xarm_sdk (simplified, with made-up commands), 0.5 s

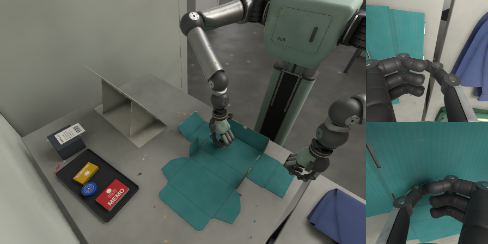R 543 -63 816, 14 18 -97, -3 98 18, 0, tips 0 2 142, 23 11 108, 0 12 109, -23 11 108. L 524 278 891, 0 -1 -100, -1 100 -1, 0, tips 0 0 145, 23 -11 108, 0 -11 108, -23 -11 108. Base. Camera 1096 234 1583, -52 -48 -71, -66 75 -3
right.set_servo_cartesian([542.9, -62.9, 816.0, 169.7, 8.2, -179.6])
right.set_gripper_position(0)
right.move_thumb(0.0, 2.1, 141.9)
right.move_index(23.0, 11.2, 108.2)
right.move_middle(0.0, 11.6, 108.6)
right.move_ring(-23.0, 11.2, 108.4)
left.set_servo_cartesian([524.4, 277.6, 890.7, -179.4, 0.1, -179.5])
left.set_gripper_position(0)
left.move_thumb(0.0, -0.5, 145.1)
left.move_index(23.0, -10.6, 108.2)
left.move_middle(0.0, -11.3, 108.4)
left.move_ring(-23.0, -10.6, 108.1)
base.move(0.0, 0.0, 0.0)

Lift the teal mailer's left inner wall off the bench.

right.set_servo_cartesian([541.5, -65.9, 796.4, 170.9, 7.8, -179.6])
right.set_gripper_position(173)
right.move_thumb(0.0, -32.4, 154.0)
right.move_index(23.0, 11.3, 108.6)
right.move_middle(0.0, 12.3, 109.3)
right.move_ring(-23.0, 11.3, 108.6)
left.set_servo_cartesian([523.5, 280.6, 823.4, -179.5, -0.2, -179.4])
left.move_thumb(0.0, -1.0, 144.6)
left.move_index(23.0, -10.7, 108.1)
left.move_middle(0.0, -11.3, 108.7)
left.move_ring(-23.0, -10.7, 108.1)
